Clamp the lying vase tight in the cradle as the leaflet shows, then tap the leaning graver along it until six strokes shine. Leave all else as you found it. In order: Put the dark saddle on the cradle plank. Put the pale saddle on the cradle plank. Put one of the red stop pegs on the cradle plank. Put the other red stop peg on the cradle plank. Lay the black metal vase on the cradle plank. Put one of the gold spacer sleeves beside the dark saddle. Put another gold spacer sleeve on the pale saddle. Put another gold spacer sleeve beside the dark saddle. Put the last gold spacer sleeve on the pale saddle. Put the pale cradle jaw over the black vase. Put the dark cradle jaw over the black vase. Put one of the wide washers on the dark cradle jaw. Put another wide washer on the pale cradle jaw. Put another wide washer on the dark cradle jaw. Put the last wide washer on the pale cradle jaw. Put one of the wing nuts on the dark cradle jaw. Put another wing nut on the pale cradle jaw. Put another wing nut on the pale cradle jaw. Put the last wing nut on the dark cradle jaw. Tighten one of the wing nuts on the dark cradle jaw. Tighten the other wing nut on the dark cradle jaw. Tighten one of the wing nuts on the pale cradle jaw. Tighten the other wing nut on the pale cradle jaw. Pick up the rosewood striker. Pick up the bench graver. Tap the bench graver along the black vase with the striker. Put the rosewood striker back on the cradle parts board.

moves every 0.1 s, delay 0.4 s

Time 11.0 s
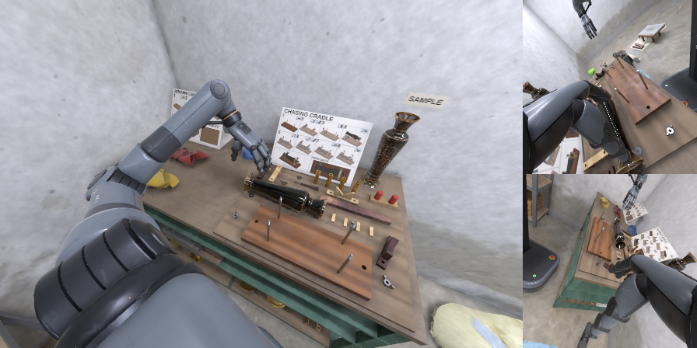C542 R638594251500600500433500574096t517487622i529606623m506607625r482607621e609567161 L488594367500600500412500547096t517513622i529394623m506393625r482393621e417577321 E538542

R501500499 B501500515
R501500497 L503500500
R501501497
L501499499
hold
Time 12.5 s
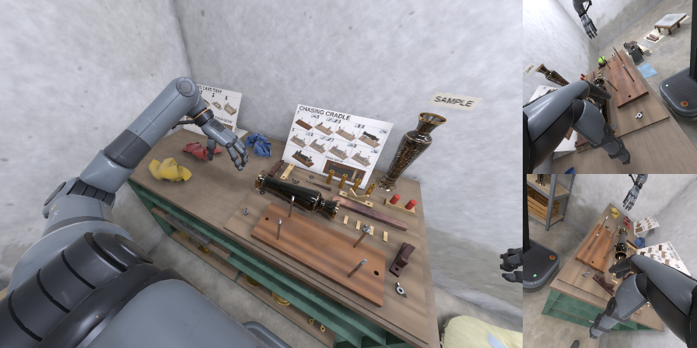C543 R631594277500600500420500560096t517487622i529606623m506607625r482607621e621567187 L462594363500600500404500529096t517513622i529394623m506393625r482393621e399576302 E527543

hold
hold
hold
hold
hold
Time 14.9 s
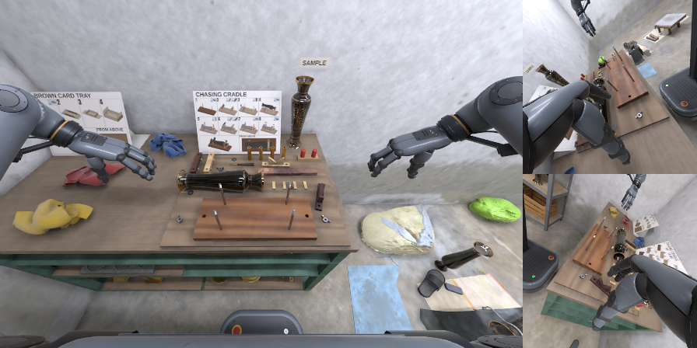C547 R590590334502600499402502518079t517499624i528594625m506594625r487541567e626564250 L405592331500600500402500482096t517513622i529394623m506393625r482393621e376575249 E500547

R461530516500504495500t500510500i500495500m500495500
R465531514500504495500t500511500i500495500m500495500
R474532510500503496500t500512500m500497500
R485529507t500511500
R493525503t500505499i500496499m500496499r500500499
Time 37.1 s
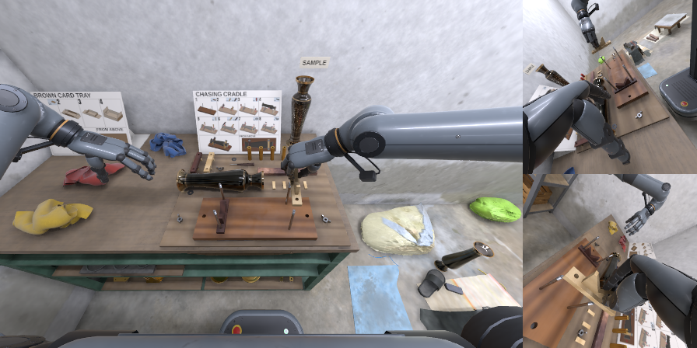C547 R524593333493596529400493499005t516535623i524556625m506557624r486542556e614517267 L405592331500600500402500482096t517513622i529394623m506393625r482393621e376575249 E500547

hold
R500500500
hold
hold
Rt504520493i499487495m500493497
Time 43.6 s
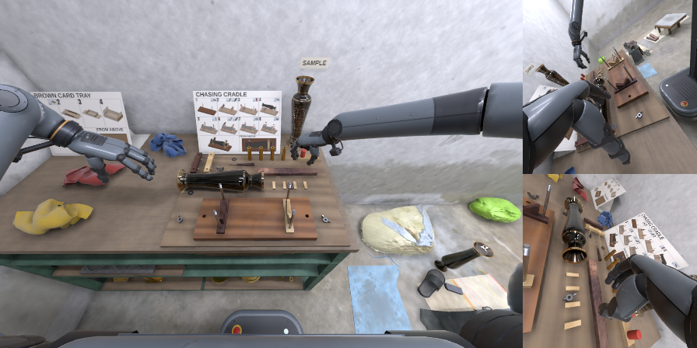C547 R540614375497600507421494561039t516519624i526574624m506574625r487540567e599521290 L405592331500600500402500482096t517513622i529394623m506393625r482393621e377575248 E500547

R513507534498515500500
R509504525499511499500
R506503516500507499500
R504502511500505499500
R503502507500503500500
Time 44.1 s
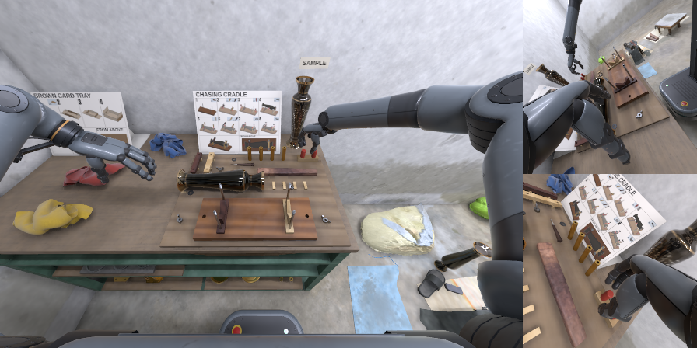C547 R549619398499600500445499584039t516519624i526574624m506574625r487540567e585529302 L405593331500600500402500482096t517513622i529394623m506393625r482393621e377575248 E500547

hold
hold
hold
hold
hold
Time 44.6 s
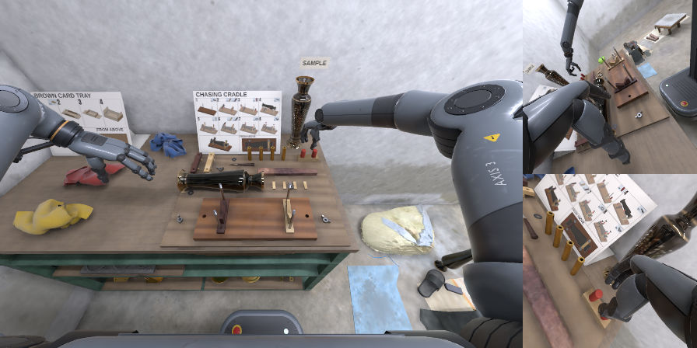C547 R552620407499600499457501590039t516519624i526574624m506574625r487540567e579534306 L405593331500600500402500482096t517513622i529394623m506393625r482393621e377575248 E500547

R499506502
R497513503501500499500
R495521504
R495523504
R497521502
R499515501
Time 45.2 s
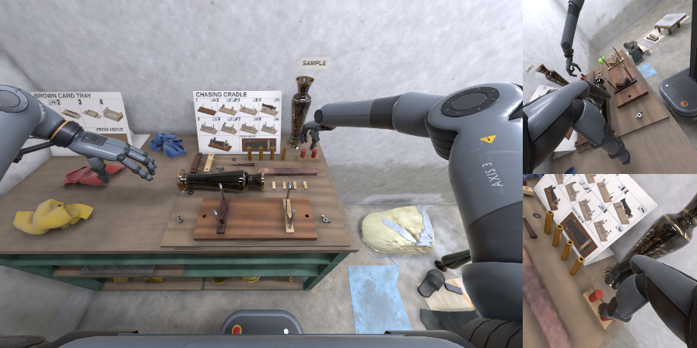C547 R552622407499600499457500590039t516519624i526574624m506574625r487540567e579535307 L405593331500600500402500482096t517513622i529394623m506393625r482393621e377575249 E500547

R500509500
R500506500
R500503500
hold
hold
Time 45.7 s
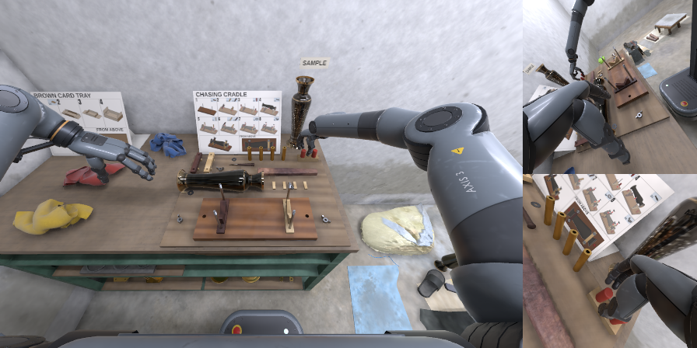C547 R550632408500600500457500590039t516519624i526574624m506574625r487540567e575543309 L405593331500600500402500482096t517513622i529394623m506393625r482393621e377575248 E500547

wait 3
Rt501505500i500496500m500494500
hold
Rt500505500i500496500m500494500
Rt500504500i500496500m500494500
Rt500504500i500496500m500494500
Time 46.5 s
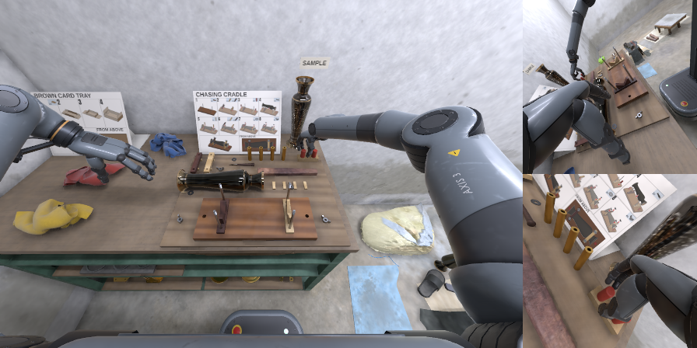C547 R550633409500600500457500590039t516519624i526574624m506574625r487540567e575545309 L405593331500600500402500482096t517513622i529394623m506393625r482393621e377575248 E500547

Rt500504500i500496500m500494500
Rt500504500i500496500m500494499
Rt500504500i500496500m500494499
Rt500505500i500496500m500494500
Rt500499500i500496500m500500499
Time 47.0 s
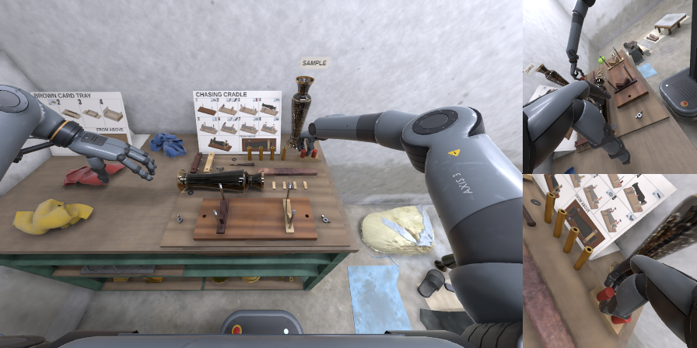C547 R550633409500600500457500590026t517525624i525568624m506566625r487540567e575545309 L405593331500600500402500482096t517513622i529394623m506393625r482393621e377575248 E500547

R500500500i500496500m500501499
Rt500506499i500499500m500496499
Rt501514497i500497499m500492498r500500498
Rt501518495i500495498m500491497r500500497
Rr500500497
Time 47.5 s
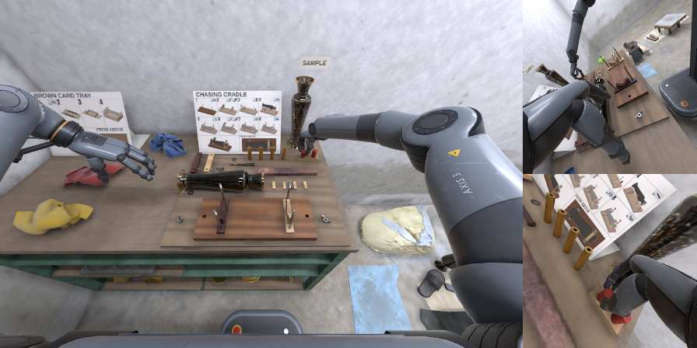C547 R550633409500600500457500590016t517528624i525563625m506560625r487540567e575545309 L405593331500600500402500482096t517513622i529394623m506393625r482393621e377575248 E500547

Rt501515496i499493498m500490496r500500497
Rr500500497
Rr500500497
Re507505498
Rr500500497e514511495
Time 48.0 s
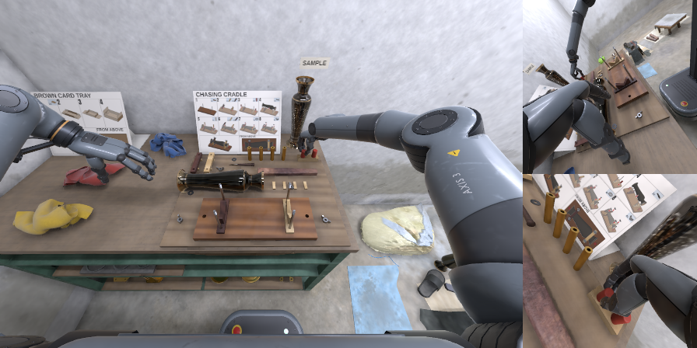C547 R550633409500600500457500590014t517531624i525562625m506560625r487540564e575545309 L405593331500600500402500482096t517513622i529394623m506393625r482393621e377575248 E500547

Rt502515495e516515495
Rt502517495i499492497m500488495r500501497e515515494
Rt502519494i499491497e513517495 Le500499500
Rt502520493i499490496m500487494e513522494
Rr500501499e511522493
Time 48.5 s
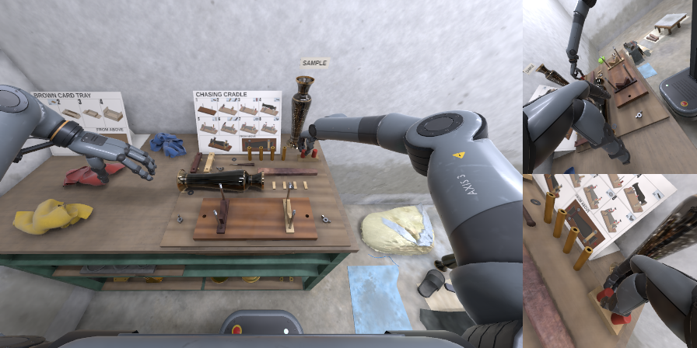C547 R550633409500600500457500590014t517531624i525562625m506560625r487540560e578547308 L405593331500600500402500482096t517513622i529394623m506393625r482393621e377575248 E500547

Re508521493
Re505522495
R500500499e503523494
Re501523494
Re499523495
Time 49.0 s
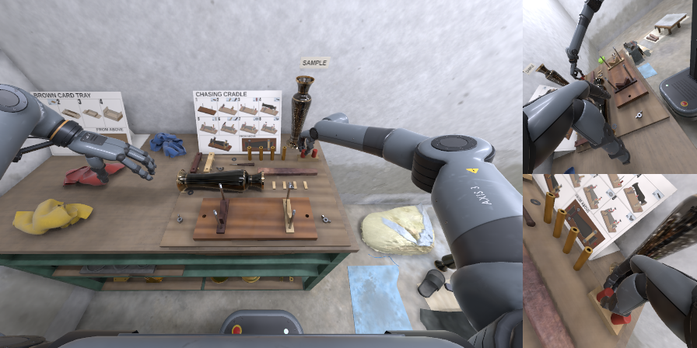C547 R550633409500600500457500590013t517531624i525562624m506560626r487541557e584556305 L405592331500600500402500482096t517513622i529394623m506393625r482393621e376575248 E500547

Re496523495
Re494524495
R500500499e491522496
R500497499e492517497
R500489499e498506498
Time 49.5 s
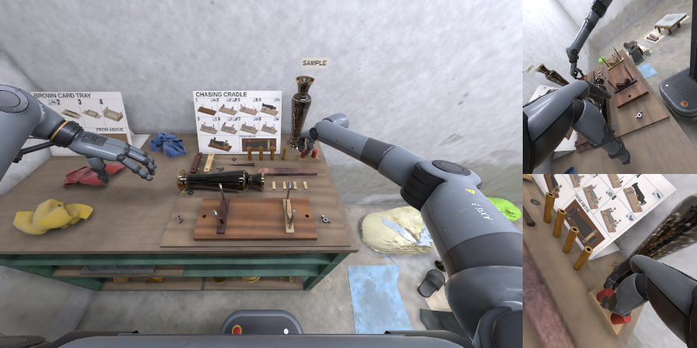C547 R550633409500600500457500590013t517531623i525562624m506560626r487542557e585568302 L405593331500600500402500482096t517513622i529394623m506393625r482393621e376575248 E500547

R499479498500500499500
R497470497t501514496i499492498m500489495r500501499
R492467493500499500500t501513496i499493498
R481471484500495500500
R471477476500492500500t501515496
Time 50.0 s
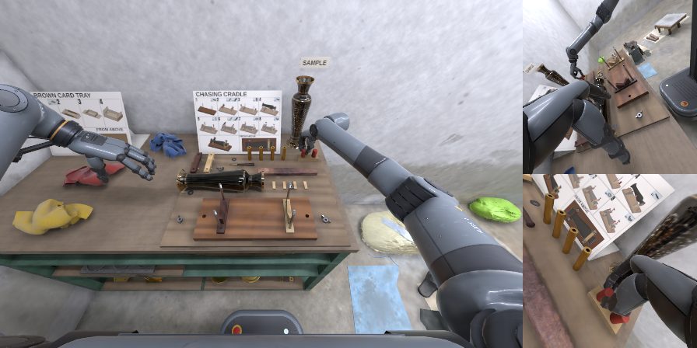C547 R550631409500600500457500590013t517531623i525562624m506560626r487542557e583577300 L405592331500600500402500482096t517513622i529394623m506393625r482393621e377575248 E500547

R464483470499491500500t501517495i499492497m500489495
R461485468499490501500t501519494i499491497m500488494
R460486468500490501500t502520493
R459486467500490500500
R459486467499490500500t502520494
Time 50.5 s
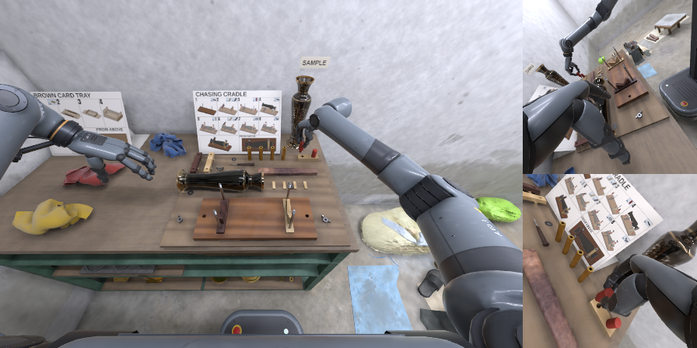C547 R543616402501600501452499587013t517531624i525562624m506559625r486543556e589575299 L405592331500600500402500482096t517513622i529394623m506393625r482393621e376575248 E500547

R459486467499489501500
R460486467499489501500e497497503
R460486467499490500500
R459485467500490500500t502518494
R460486467500490500500t502517495m500489495
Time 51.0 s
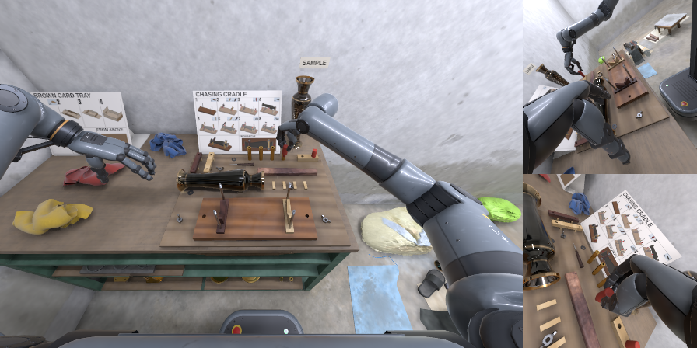C547 R522608385500600501437499577013t517531623i525562624m506559625r486543556e591577296 L405592331500600500402500482096t517513622i529394623m506393625r482393621e376575248 E500547

R460486467500490501500t501515496i499493498
R460486467499490501500t501514496m500490496
R460485468499490500500
R461485468500490500500
R460485467500490500500
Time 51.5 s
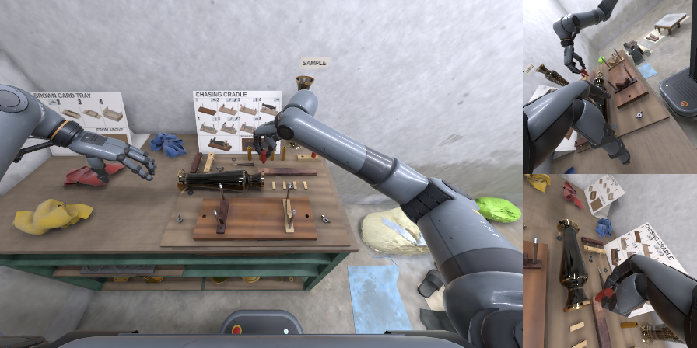C547 R500601367500600501423499564013t517531624i525562624m506559625r486543556e588576299 L405593331500600500402500482096t517513622i529394623m506393625r482393621e377575248 E500547

R461487467500490500500
R460487467500489501500
R459491467500489501500
R461500468500488500500
R464509470500488500500
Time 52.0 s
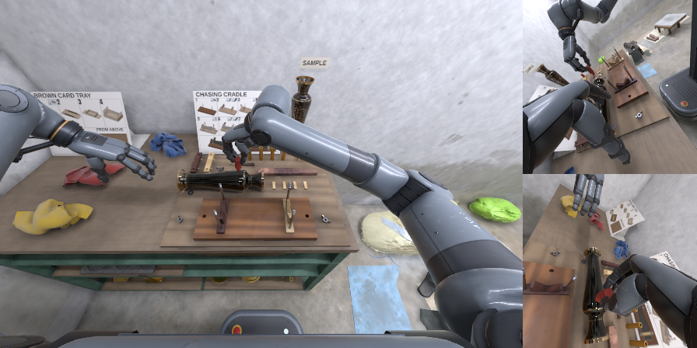C547 R479593350499600501413499549013t517531624i525562624m506559626r486543556e578575303 L405593331500600500402500482096t517513622i529394623m506393625r482393621e377575248 E500547

R471517476500492501500
R479524483500496501500
R487529488
R491533491
R494534495
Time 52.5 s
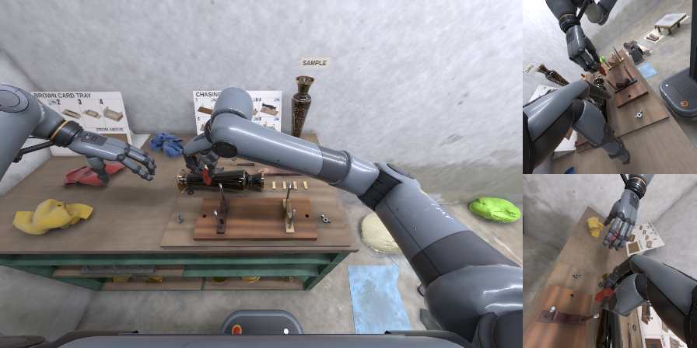C547 R458591332499600501404499529013t517531624i525562624m506559626r486543556e565574307 L405593331500600500402500482096t517513622i529394623m506393625r482393621e377575248 E500547

R497535498
R499535499
R500532500
R501524500
R501517500e502503498
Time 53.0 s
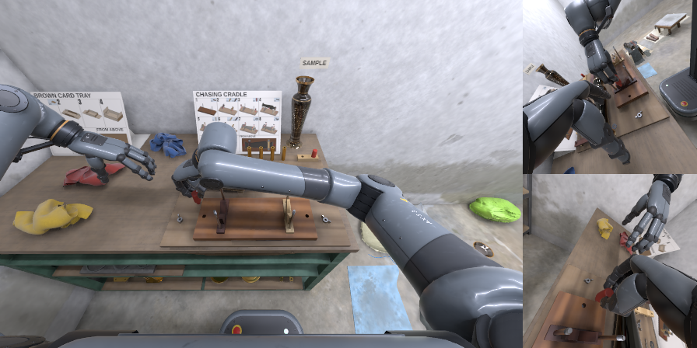C547 R450607326499600501403498526013t517531624i525562624m506559626r486543556e560581305 L405592331500600500402500482096t517513622i529394623m506393625r482393621e377575248 E500547

R500511500
R500506500
R500503500
hold
hold
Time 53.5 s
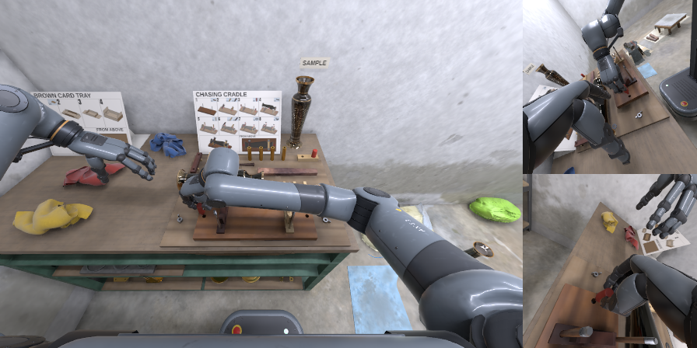C547 R450622325498600501403498526013t517531624i525562624m506559626r486543556e562587302 L405593331500600500402500482096t517513622i529394623m506393625r482393621e377575248 E500547

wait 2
R500500500500500499500
R498501501499500497500
R497503501498500495500
R496503501498500495500
R496503501499500496500
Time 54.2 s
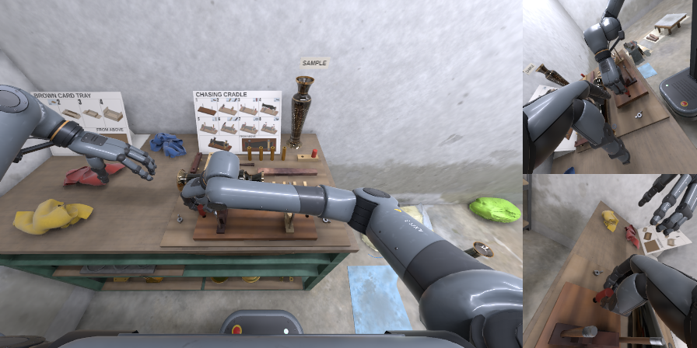C547 R450624326498600501403498526013t517531624i525562624m506559626r486543556e562587301 L405593331500600500402500482096t517513622i529394623m506393625r482393621e377575248 E500547

R499503501
R500503501
R500504501
R500505500
R500506499
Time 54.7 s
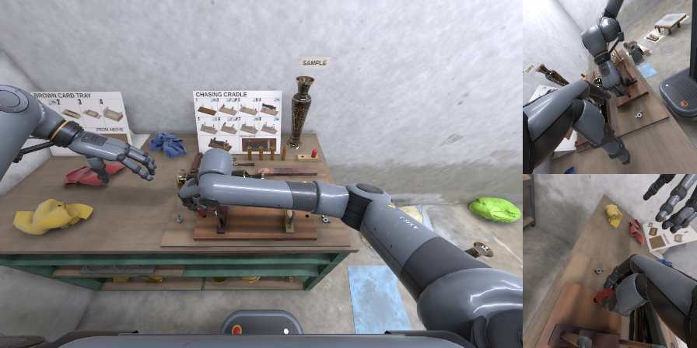C547 R449625326506600498404506526013t517531624i525562624m506559626r486543556e557585303 L405593331500600500402500482096t517513622i529394623m506393625r482393621e377575248 E500547

R500506500
R500505500
R500505500
R500505499
R500505500
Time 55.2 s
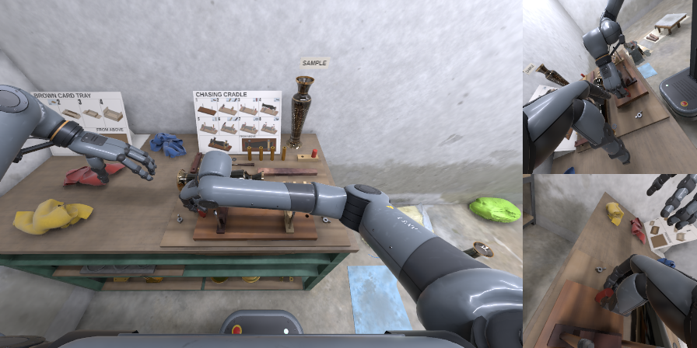C547 R449627326506600498404506526013t517531624i525562624m506559626r486543556e557586302 L405593331500600500402500482096t517513622i529394623m506393625r482393621e377575248 E500547

R500505500
R501505500
hold
Rt501516496m500489495
R500500500t501518494i499492497m500488494
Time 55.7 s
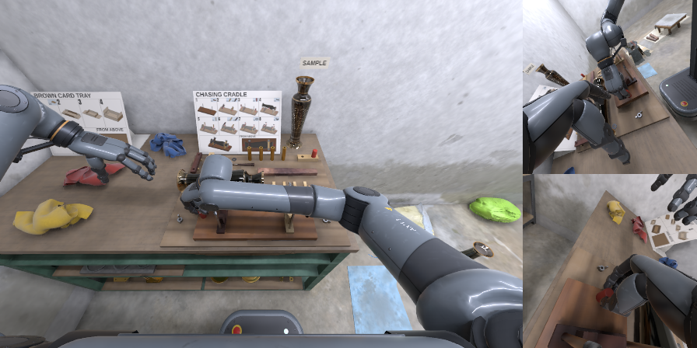C547 R448630326506600498404506526013t517531624i525562624m506559626r486543556e557587302 L405593331500600500402500482096t517513622i529394623m506393625r482393621e377575248 E500547

hold
hold
hold
hold
hold
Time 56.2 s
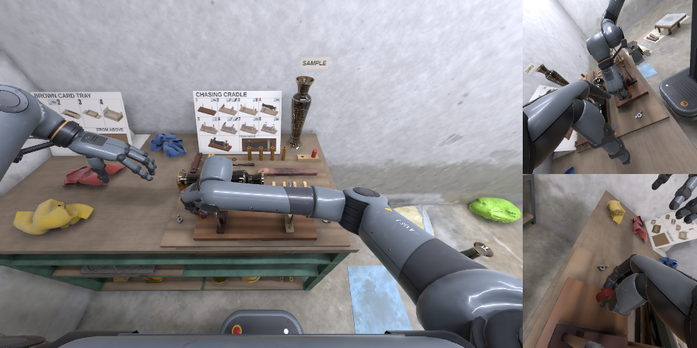C547 R448631326506600498404506526013t517531624i525561624m506559625r486543556e557587302 L405593331500600500402500482096t517513622i529394623m506393625r482393621e377575248 E500547

R501499500t501510498i500496499m500493497
Rt500501500i500499500m500499500
Rt500499500i500501500m500501500
R500498500t500499500i500502500m500502500
Rt500499500i500502500m500502500
R500497500t500498500i500503500m500503500
R500492500t500493499i501508500m500511499r500499503
R500483500t500490499i501511500m500513499r500498506
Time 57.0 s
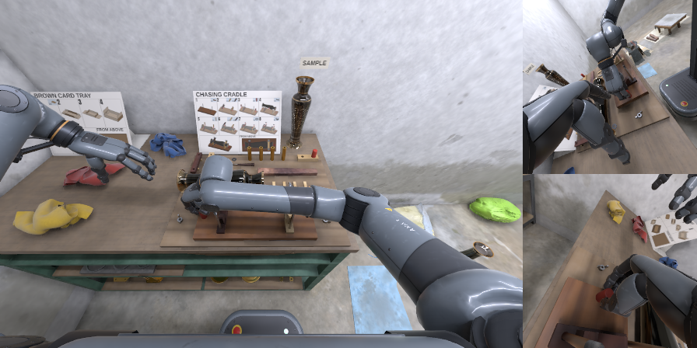C547 R449631326506600498404506526017t517528624i525562624m506560626r486543556e557587302 L405593331500600500402500482096t517513622i529394623m506393625r482393621e377575248 E500547

R501471500t500493500i501508500m500510499r500498508
R503462501r500498506
R508458505r500500505
R514459509r500500503
R524466516500504500500
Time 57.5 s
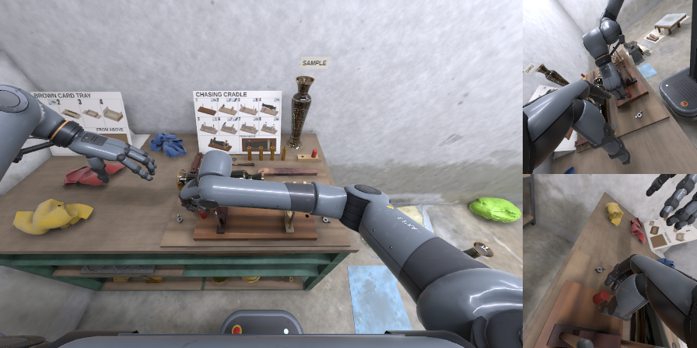C547 R449625326506600498404506526035t517521623i526572624m506572625r487541560e557586302 L405593331500600500402500482096t517513622i529394623m506393625r482393621e377575248 E500547

R532473522500508500500
R539484526500510500500
R543493529500510500500
R545501530500510500500
R545504530500510501500
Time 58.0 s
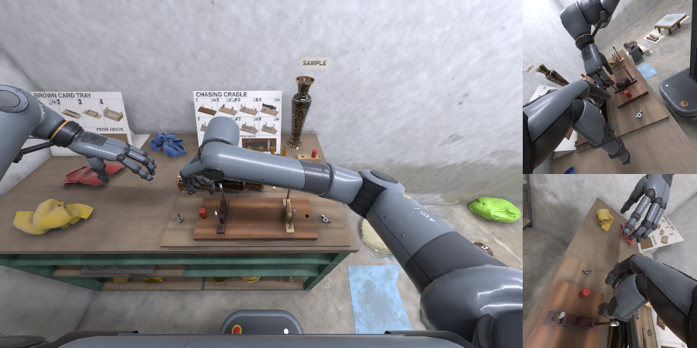C547 R457605332506600499405506530039t516519624i526574624m506574625r487540566e561578306 L405593331500600500402500482096t517513622i529394623m506393625r482393621e377575248 E500547

R544505530500509501500
R544505530500509500500
R545506530501510500500
R545506530501510500500e523496490
R545505530501509500500
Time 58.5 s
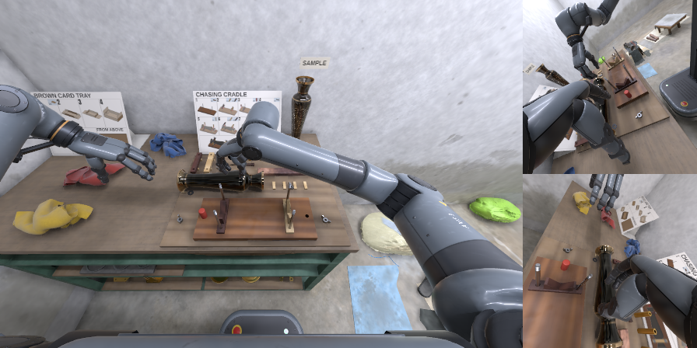C547 R479603348504600498412504547039t516519624i526574624m506574625r487540566e577578303 L405593331500600500402500482096t517513622i529394623m506393625r482393621e377575248 E500547

R544505530500509500500
R544506530500509500500
R545505530501510500500
R545505530501510500500
R545505530501509501500
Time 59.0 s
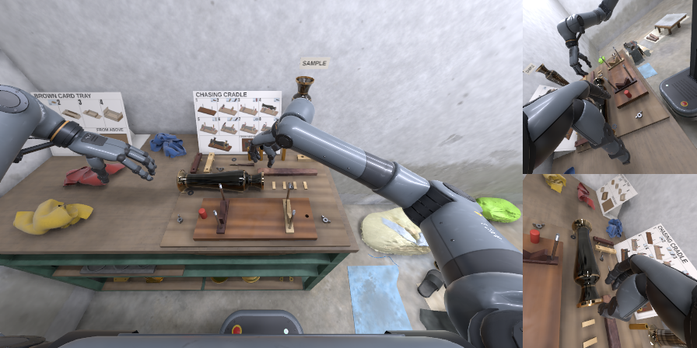C547 R501606362503600498420503560039t516519624i526574624m506574625r487540566e590577297 L405593331500600500402500482096t517513622i529394623m506393625r482393621e377575248 E500547

R544505530501509501500
R544505529501510500500
R545505530500510500500
R544505530500509500500
R544505530501509500500
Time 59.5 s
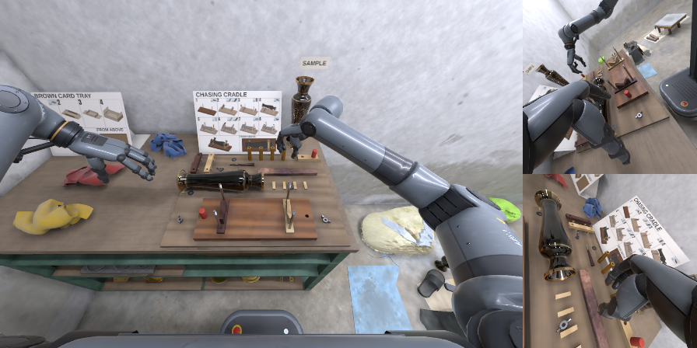C547 R527610380501600498433502574039t516519624i526574624m506574625r487540566e596576294 L405593331500600500402500482096t517513622i529394623m506393625r482393621e377575248 E500547

R544505529501510500500
R542505528501509500500
R537506525501508500500
R526510518501506500500
R515513510501504500500
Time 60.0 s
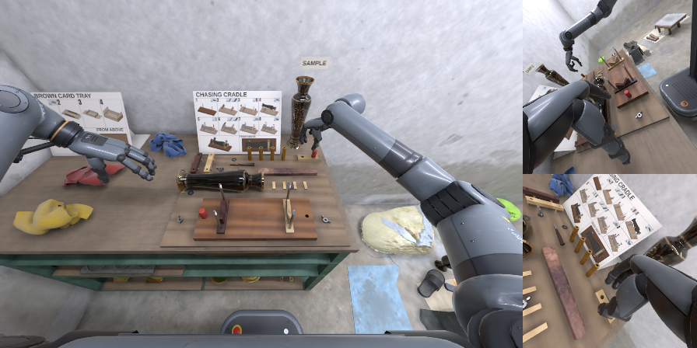C547 R551612397501600498447502585039t516519624i526574624m506574625r487540566e596574294 L405593331500600500402500482096t517513622i529394623m506393625r482393621e377575248 E500547

R506512505
R502508502
R500504500
hold
hold
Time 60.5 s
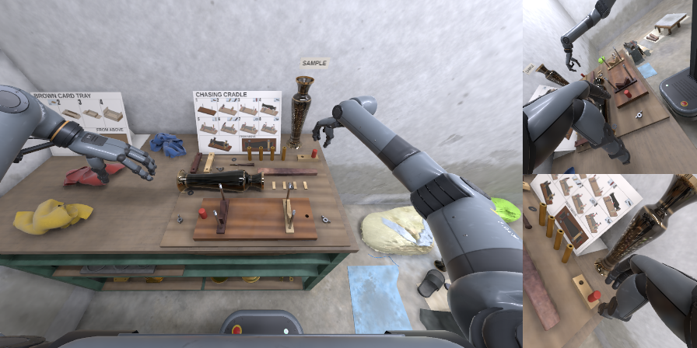C547 R565618406500600499457501590039t516519624i526574624m506574625r487540566e592572298 L405593331500600500402500482096t517513622i529394623m506393625r482393621e377575248 E500547

hold
hold
R498506502
R496514503
R494522504
R495525504501500500500
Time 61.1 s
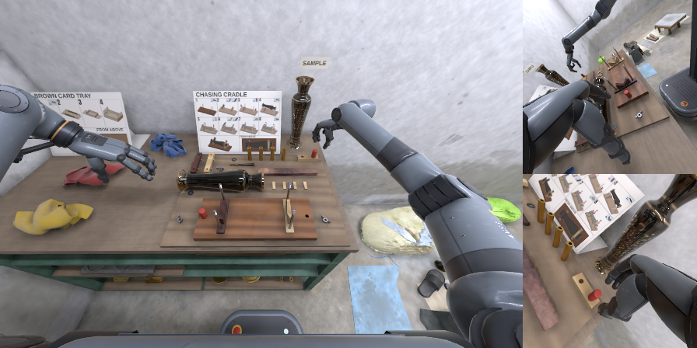C547 R566619407500600499457501590039t516519624i526574624m506574625r487540566e591573298 L405593331500600500402500482096t517513622i529394623m506393625r482393621e377575248 E500547

R496522503
R499516501
R499511500
R500507500
R500504500
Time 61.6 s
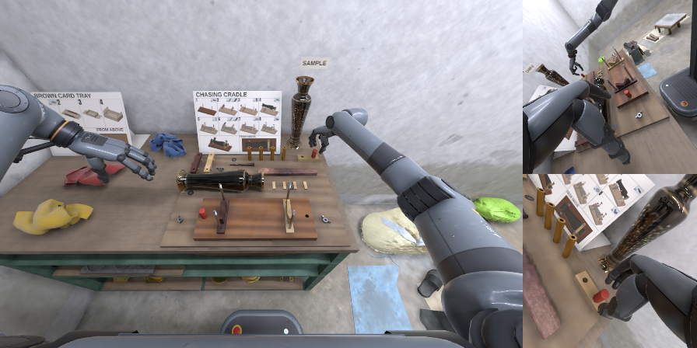C547 R563629408500600500457500590039t516519624i526574624m506574625r487540566e587576299 L405593331500600500402500482096t517513622i529394623m506393625r482393621e377575248 E500547

hold
hold
hold
Rt500506500i500496500m500495500
hold
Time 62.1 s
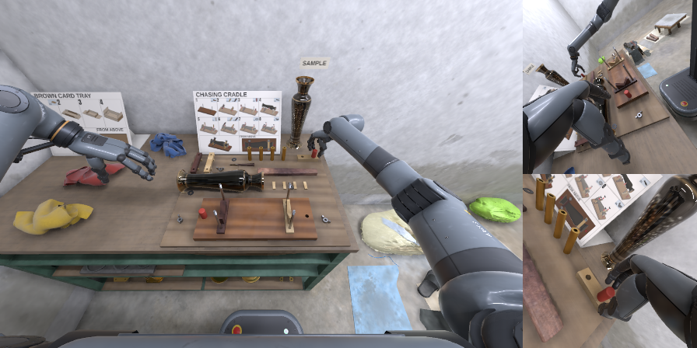C547 R563633409500600500457500590039t516519624i526574624m506574625r487540566e585578299 L405593331500600500402500482096t517513622i529394623m506393625r482393621e377575248 E500547

Rt500506500i500496500m500495500
Rt500505500i500496500m500495500
Rt500505500i500496500m500495500
Rt500505500i500496500m500495500
Rt500505500i500496500m500495500
Rt500505500i500496500m500495500
Rt500503500i500496500m500499500
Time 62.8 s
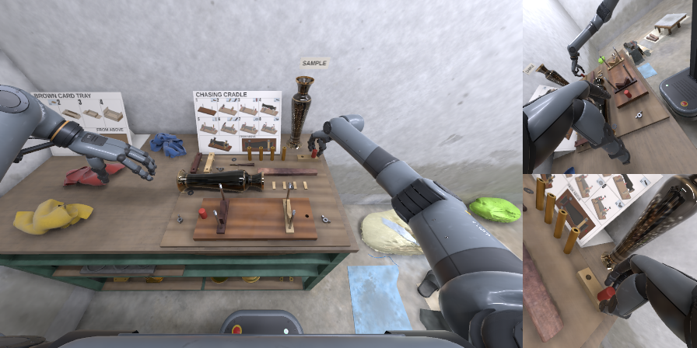C547 R563633409500600500457500590027t517526624i526569624m506569625r487540566e585578299 L405593331500600500402500482096t517513622i529394623m506393625r482393621e377575248 E500547

Rt500500499i500496500
Rt500505499i500499500m500497499
Rt501513497i500497499m500493498r500500498
Rt502517495i500495498m500492497r500500497
Ri500494498m500492497
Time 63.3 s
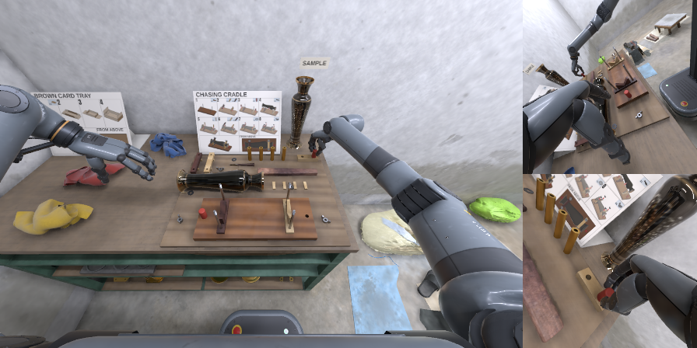C547 R563633409500600500457500590016t517531624i525564625m506563625r487540566e585578299 L405593331500600500402500482096t517513622i529394623m506393625r482393621e377575248 E500547

Ri499493498m500491497r500500497
R500495500m500491496r500500497e504495500
R500487500
R500477498t501514496r500500497
R499470496
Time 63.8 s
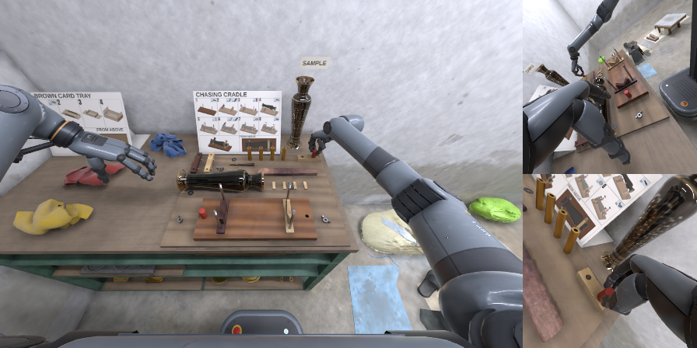C547 R563633409500600500457500590014t517533624i525564625m506563625r487540564e585578299 L405593331500600500402500482096t517513622i529394623m506393625r482393621e377575248 E500547

R497471488500497500500
R494478474500492500500r500501498
R491488461499488500500t501515496i499493498r500501498
R489494453499485501500t502517494i499492497m500490496
R487497450500484501500t502519493i499491497m500489495r500501499
